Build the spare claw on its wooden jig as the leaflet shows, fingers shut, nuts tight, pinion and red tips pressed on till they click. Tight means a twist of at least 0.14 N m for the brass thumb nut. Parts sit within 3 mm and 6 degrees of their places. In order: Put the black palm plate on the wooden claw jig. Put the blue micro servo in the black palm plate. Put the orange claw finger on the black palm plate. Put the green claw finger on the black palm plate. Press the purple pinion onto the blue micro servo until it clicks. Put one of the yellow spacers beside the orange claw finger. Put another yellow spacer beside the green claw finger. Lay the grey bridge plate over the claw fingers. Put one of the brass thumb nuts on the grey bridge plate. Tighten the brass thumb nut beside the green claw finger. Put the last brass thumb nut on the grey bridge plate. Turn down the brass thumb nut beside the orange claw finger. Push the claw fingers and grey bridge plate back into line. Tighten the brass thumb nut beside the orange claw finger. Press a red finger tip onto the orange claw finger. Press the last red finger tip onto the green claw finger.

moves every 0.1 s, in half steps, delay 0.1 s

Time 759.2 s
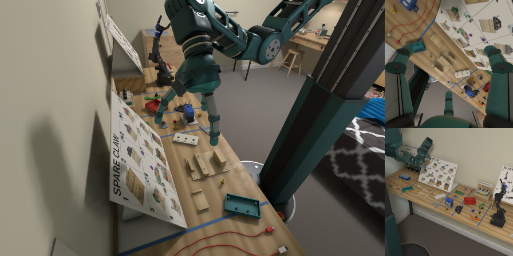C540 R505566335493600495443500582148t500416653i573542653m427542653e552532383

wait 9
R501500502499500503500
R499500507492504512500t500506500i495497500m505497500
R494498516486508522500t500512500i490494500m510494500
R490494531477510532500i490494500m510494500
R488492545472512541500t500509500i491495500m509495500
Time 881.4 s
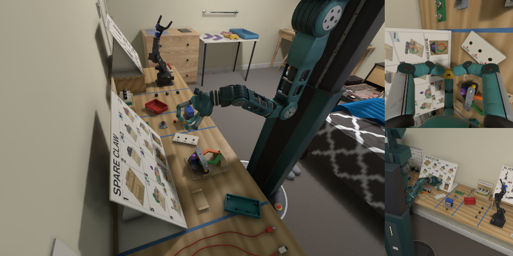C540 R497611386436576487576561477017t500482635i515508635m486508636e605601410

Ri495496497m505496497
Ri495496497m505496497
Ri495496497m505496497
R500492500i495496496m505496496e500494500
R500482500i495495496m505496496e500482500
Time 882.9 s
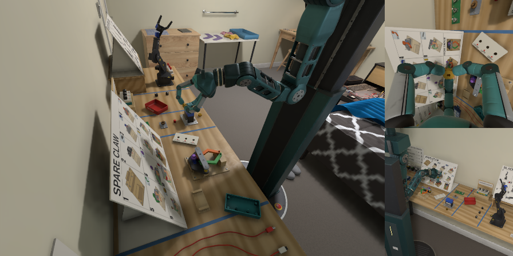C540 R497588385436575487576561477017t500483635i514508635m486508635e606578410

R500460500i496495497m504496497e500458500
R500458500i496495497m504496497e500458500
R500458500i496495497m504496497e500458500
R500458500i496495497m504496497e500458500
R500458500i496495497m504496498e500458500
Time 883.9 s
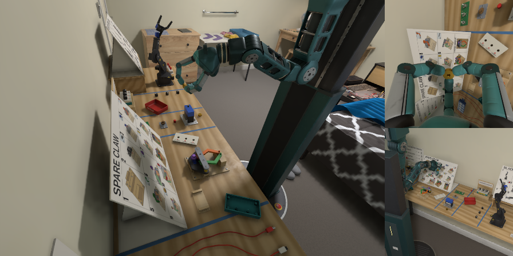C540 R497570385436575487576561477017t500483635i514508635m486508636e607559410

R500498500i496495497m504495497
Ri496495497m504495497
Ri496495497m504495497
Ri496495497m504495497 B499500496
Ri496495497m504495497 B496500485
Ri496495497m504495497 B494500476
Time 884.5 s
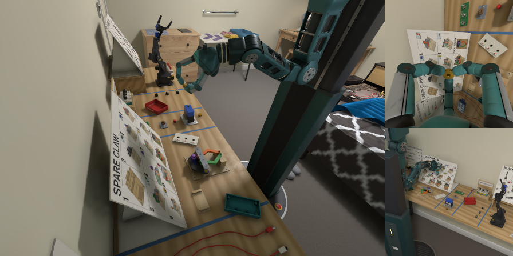C540 R497570386435575487576561477017t500483635i514508635m486508636e607559410

Ri496495497m504495497 B494500478
Ri496495497m504495497
Ri496495497m504495497
Ri496495497m504495497
Ri496495497m504495497
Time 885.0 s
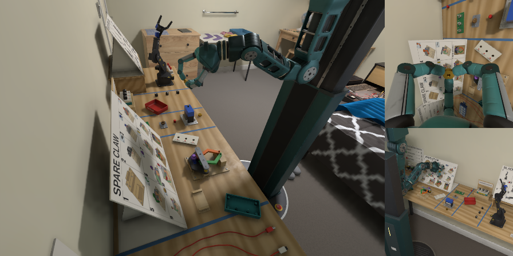C540 R498570394435575490574561473017t500483635i514508635m486508636e608559412

Ri496495497m504495497
Rt500504498i496495497m504495497
Ri496495497m504495497
Ri496495497m504495497
Ri496495497m504495497
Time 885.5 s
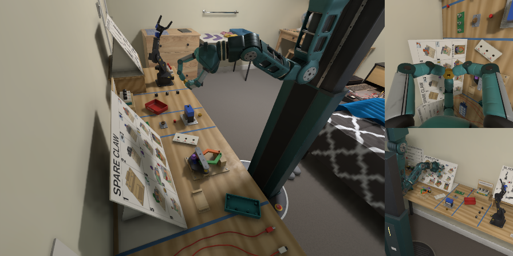C540 R498570393435575490575561473017t500483635i515508635m486508636e608559412

Ri496495497m504495497
R504506489504496498500i496495497m504495497
R516522468512486497500i496495497m504495497
R526542446516476497500i496495497m504495497
R534560430516472502500i496495497m504495497
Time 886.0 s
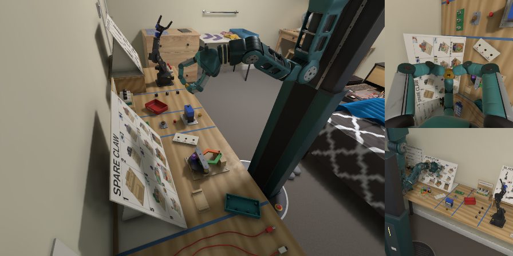C540 R500573388437577490577561482017t500483635i515508636m486508636e609559412

R539574421513470505500i496495497m504495497
R543582419509470505500i496495497m504495497
R541582420506470504500i496495497m504495497
R539582421503468501500i496495497m504495497
R536578424503470497500i496495497m504495497
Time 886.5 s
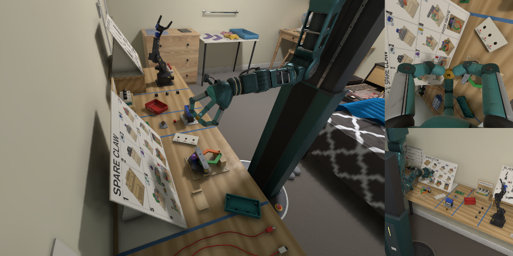C540 R511596365438576479575564512017t500483635i515508636m486508636e612558419

R532566435504472489500i496495497m504495497
R523552448506478484500i496495497m504495497
R515538465509484481500i496495497m504495497
R510528474513488476500i496494497m504495497
R508528479517490470500i496494497m504495497
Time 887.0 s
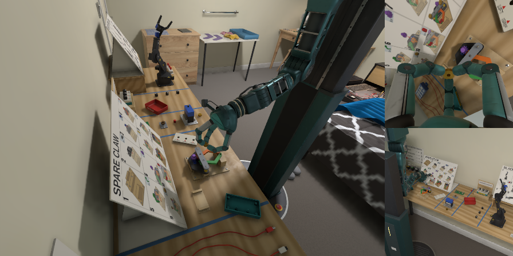C540 R517609353452584475579553529017t500483635i515508636m486508636e608559417

R507536477521490464500i496494497m504495497
R505546476529490452500i496494496m504495497
R505548476532488448500i496494496m503495497
R503540483527490457500i496494496m503495497
R501528493517494470500i496495497m503495497
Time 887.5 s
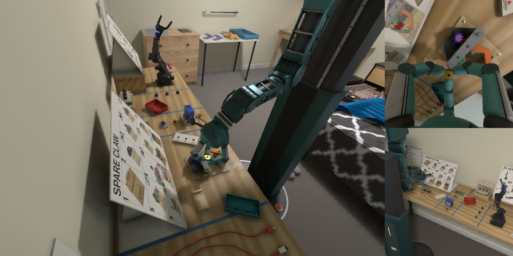C540 R520622347493600496588508546017t500483635i514508635m486508636e589559400

R501514497509498485500t500504497i497495497m504495497
Ri497495497m504495497
R503500501i497495497m504495497
R500500500500500500500t500504498i496494497m504495497
Ri496494497m504495497
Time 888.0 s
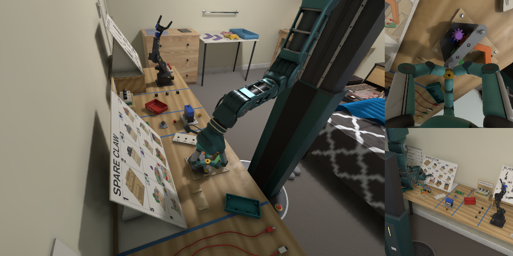C540 R521624347500600500588500547017t500483635i515508635m486508636e586558398

Ri496494497m504495497
Ri496494497m504495497
Ri496494497m504495497
R501500502i496494497m503495497
R501502502i496494497m503495497
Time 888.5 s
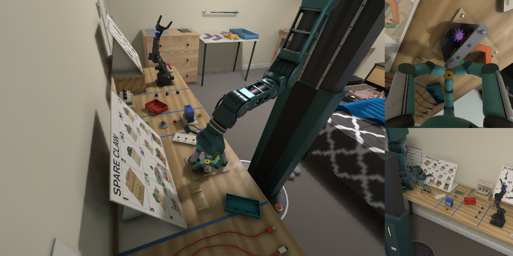C540 R520624347500600500588500547017t500483635i515508636m486508636e586558397

R500506500i496494497m503495497
R500510500i496494496m504495497
R498510501i496494496m504495497
R498510501i496494496m503495497
R500510500i496494497m503495497
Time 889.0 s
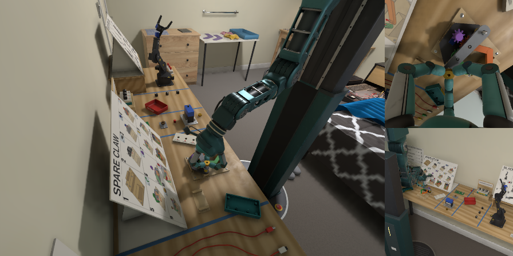C540 R520626347500600500588500547017t500483635i514508635m486508636e586558397

R502510499i496494497m503495497
R500506500i497494497m504495497
Ri496494497m504495497
R500502500i496494497m504495497
Ri496494497m503495497
R500502500500504500500i496494497m503495497
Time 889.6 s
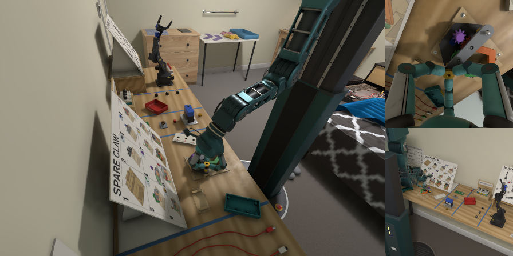C540 R520627347500600500588500547017t500483635i515508636m486508636e585558397

R500502500500526500500i496494496m503495497
R500502500500548500500i496494496m504495497
R499502498500562500500i497494497m504495497
R499502498500570500500i497494497m504495497
R500502500500576500500i497494497m504495497
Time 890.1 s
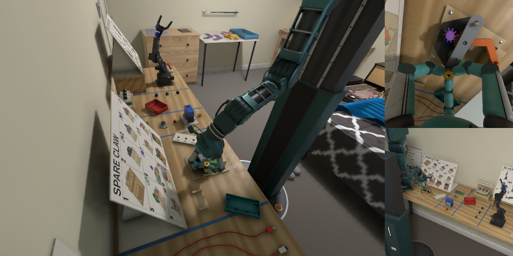C540 R520628347500600500598500518017t500483635i514508635m485508635e584557395

R500502500502584499500i497494497m503495497
R500502500502592499500i497494497m504495497
R499500498500596500500i497494497m504495497
R499500498500602500500i497494497m503495497
R499502498500604500500i497494497m503495497
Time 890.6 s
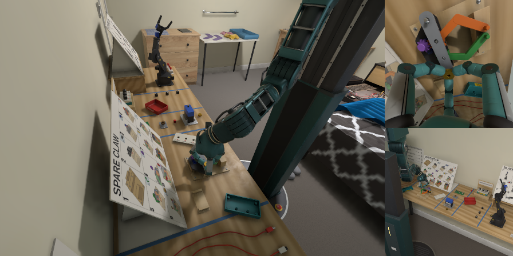C540 R520628347500600500581500442017t500483635i514508635m486508635e577553384

R500500500498604501500i497494497m503495497
R500500500496604502500i497494497m503495497
R500500500495604502500i497494497m504495497
R500500500492604501500i497494497m504495497
R500500500494604501500i497495497m504495497
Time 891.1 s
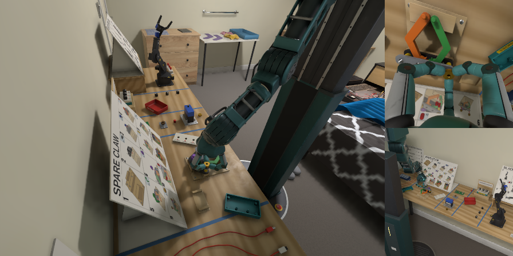C540 R520628347497600497488497401017t500483635i514508635m485508635e562542373

R500500500495606498500i497495497m504494497
R498500501494608496500i497495497m504494497
R497500499494610496500i497494497m504494497
R500500500496608495500i497494497m504495497
R500500500496608495500i497494497m504494497
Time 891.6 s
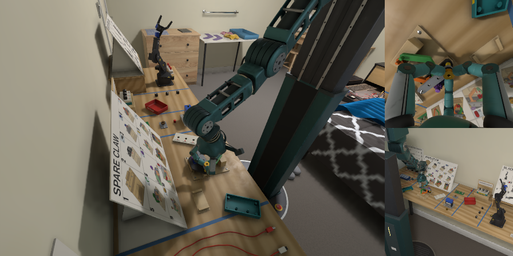C540 R520628347495600497409494458017t500483635i515508635m485508635e554539377

R500500500498606495500i497494497m504494497
R500500500499604492500i497494497m504494497
R500500500499604494500i496494497m504495497
R500502500502602495500i496494497m504494497
R500500500501604497500i497494497m504494497
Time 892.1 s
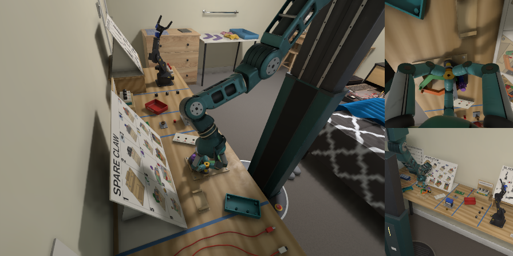C540 R520628347498600499410499544017t500483635i515508635m485508635e559546386

R500500500499604498500i497494497m504494497
R500502500500602500500i497494497m504494497
R500502500500600500500i497494497m504494497
R500500500499594503500i497494497m504494497
R502500499499586503500i497494497m504494496
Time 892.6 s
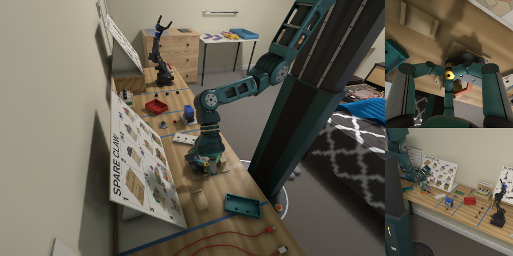C540 R520628347501600500494500600017t500483635i514508635m485508636e576555396

R502500499500578500500i497494497m504494496
R500502500500572500500i497494497m504494496
R500502500501566502500i497494497m503494497
R502500499501558502500i497494497m504494497
R502500499500536500500i497494497m504494497
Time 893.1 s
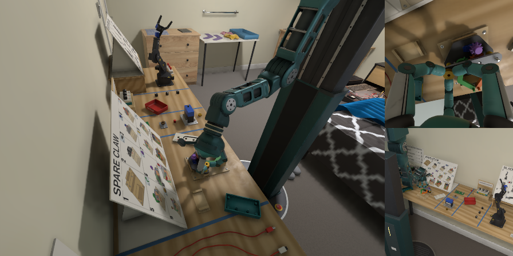C540 R520628347500600500558500581017t500483635i515508635m486508635e584558398

Ri497494497m503494497
R500500500500502500500i497494497m503494497
Ri497494497m504494497
Ri497494497m504494497
Rt500503499i498496498m503496498
Rt500501499i499499499m501498499
Rt500499500i501500500m499500500
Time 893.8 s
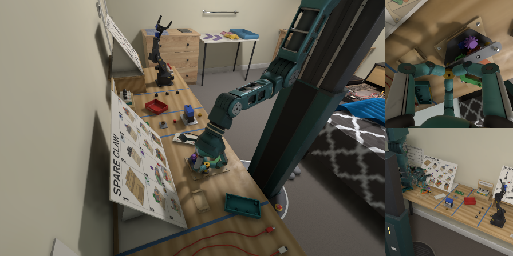C540 R520628347500600500567500574018t500483635i515509635m485509636e584558398

Rt500499500m499501500
Rt500498500i501501500m498501500
R500500500t500498500i501501500
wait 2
R500498500500496500500i501501500m499501500
R500498500500476500500
R500496500500452500500t500499501i501501501
R500498500500438500500
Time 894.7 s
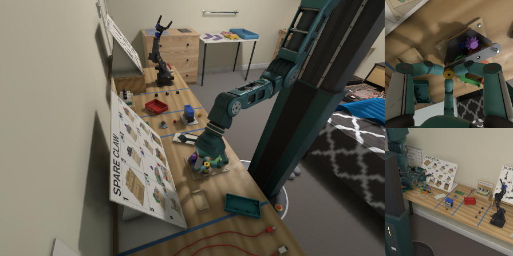C540 R520627347500600500557500582024t500480635i517510636m482510636e583557398

R500498500499430498500
R498500501499424498500
R498500501500416500500
R498500501500408500500
R497500499500404500500
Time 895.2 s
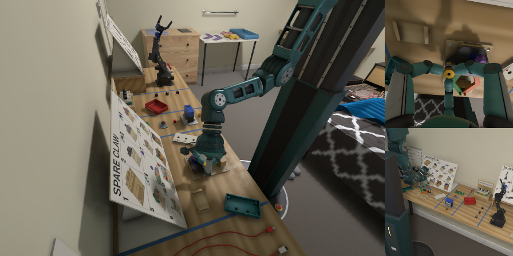C540 R521627347500600501498499600025t500479636i518510637m482510636e576555396

R497500499500400500500
R498498501500396500500
R500498500498396501500
R500500500499396503500
R500500500498396505500
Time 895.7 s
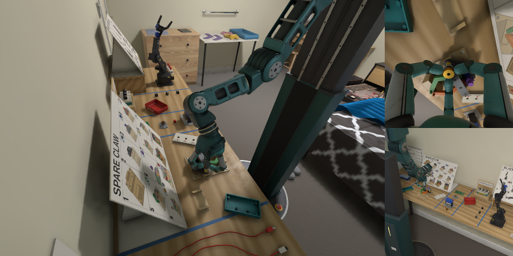C540 R520627347499600499418499557025t500479636i518510637m482510636e561548388

R499498498499396507500
R501498497501394506500
R499500498504394505500
R500500500505394506500
R500498500504392505500
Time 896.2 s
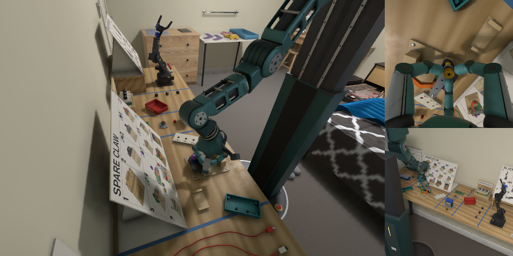C540 R520627347496600496407495463025t500479636i518510637m482510636e554539377

R502500499506392504500
R501500497508392503500
R502500499507394501500
R500500500506394499500
R500502500505396498500
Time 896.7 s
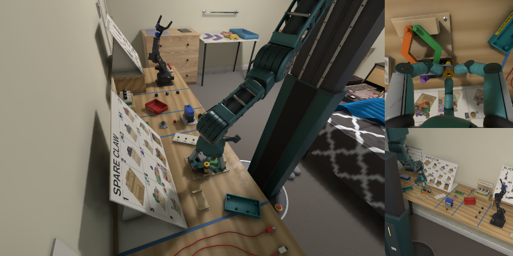C540 R520627347498600497492497400025t500479636i518510637m482510636e565544374

R500500500505396498500
R501500502504398498500
R503500501502396499500
R503500501500398500500
R503500501498400501500
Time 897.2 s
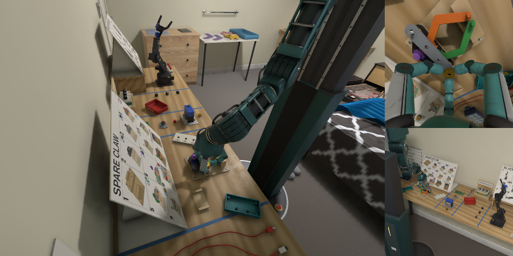C540 R520627347501600500572499430025t500479636i518510637m482510636e575551382

R500502500498406501500
R500502500498414501500
R500500500498422501500
R501500502498428501500
R501500502498434501500
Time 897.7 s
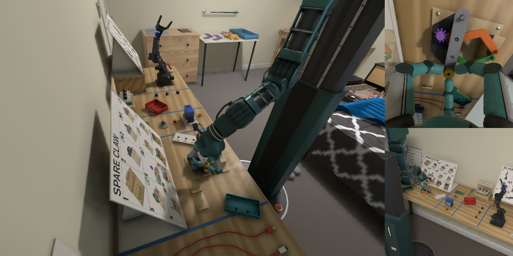C540 R520627347501600500600499508025t500479636i518510637m482510636e584557393

R498500501500442500500
R498500501500464500500
hold
hold
hold
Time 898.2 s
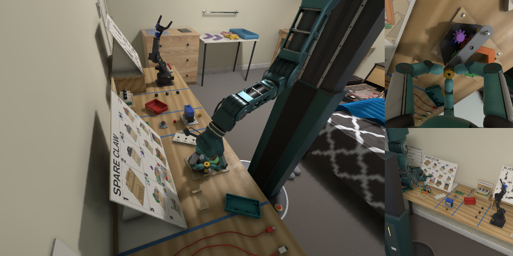C540 R520627347500600500588500547025t500479636i518510637m482510636e585558397

R500502500t500505500i496497500m504498500
R500504500
R500504500t500505500i495497500
R500502500500504500500t500499500i499500499m501500500
R501502502500524500500t500501498i497498497m503498498
R502502499500548500500t500503497i494497495m505497496
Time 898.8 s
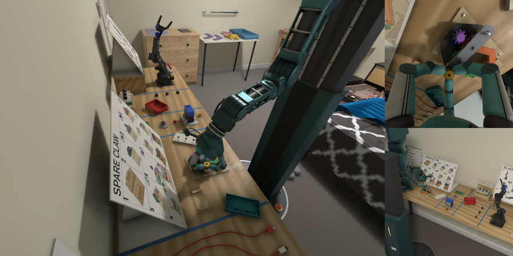C540 R520627347500600500589500546018t500483637i515509637m484509636e585558397

R500502500500562500500t500505497i493496496m507496496
R500500500500570500500
R500500500502578499500i494497497m506497497
R499500498502584499500
R499500498500590500500
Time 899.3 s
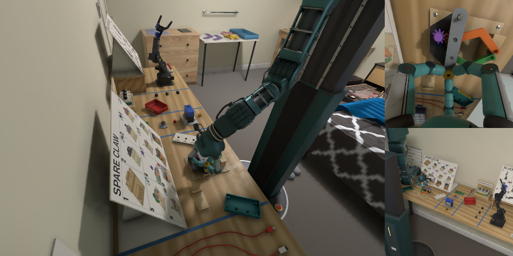C540 R520628347501600500599499490017t500483635i514508636m485508636e583556392

R499500498500596500500
R499500498500602500500
R499500498500604500500
R500500500498604501500
R500500500496604502500
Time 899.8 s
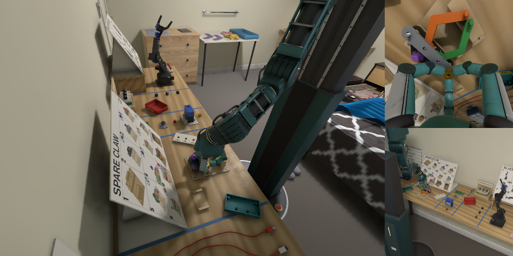C540 R520628347500600499553499415017t500483636i514508636m486508636e572549379

R500500500495604502500
R500500500495604502500
R500500500496606500500
R498500501495606498500
R498500501494608496500
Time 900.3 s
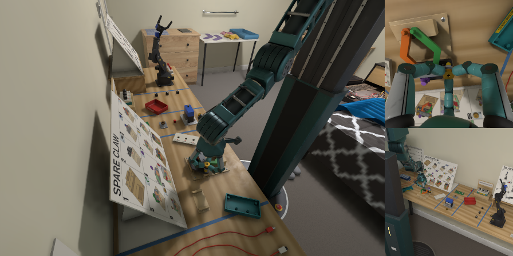C540 R520628347495600497450495413017t500483635i514508636m485508636e557539373

R500500500494610496500
R500500500494608496500
R500500500496606495500
R500500500497606493500
R500500500499606492500
